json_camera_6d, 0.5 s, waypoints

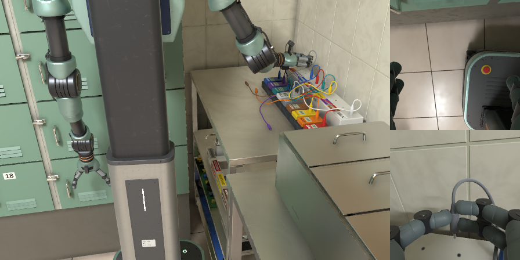R 501 -315 1769, 92 -11 39, 39 46 -80, 4, tips 0 -12 130, 12 8 130, -12 10 131. L -441 231 1724, -1 79 61, 100 -2 4, 126, tips 0 75 145, 12 -74 147, -12 -74 147. Base. Camera 1641, -3 -87 -49
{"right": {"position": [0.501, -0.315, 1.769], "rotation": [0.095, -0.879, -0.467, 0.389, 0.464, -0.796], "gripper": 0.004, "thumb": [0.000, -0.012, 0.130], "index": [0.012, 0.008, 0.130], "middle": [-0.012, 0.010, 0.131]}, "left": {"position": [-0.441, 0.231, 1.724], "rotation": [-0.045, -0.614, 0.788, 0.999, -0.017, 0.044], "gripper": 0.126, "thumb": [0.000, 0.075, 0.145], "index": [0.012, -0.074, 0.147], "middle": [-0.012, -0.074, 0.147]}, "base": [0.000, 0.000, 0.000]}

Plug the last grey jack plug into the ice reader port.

{"right": {"position": [0.502, -0.299, 1.778], "rotation": [0.072, -0.890, -0.449, 0.421, 0.436, -0.796], "gripper": 0.000, "thumb": [0.000, -0.004, 0.124], "index": [0.012, 0.002, 0.127], "middle": [-0.012, 0.003, 0.127]}, "left": {"position": [-0.441, 0.231, 1.724], "rotation": [-0.045, -0.614, 0.788, 0.999, -0.017, 0.044], "gripper": 0.126, "thumb": [0.000, 0.075, 0.145], "index": [0.012, -0.074, 0.147], "middle": [-0.012, -0.074, 0.147]}, "base": [0.000, 0.000, 0.000]}
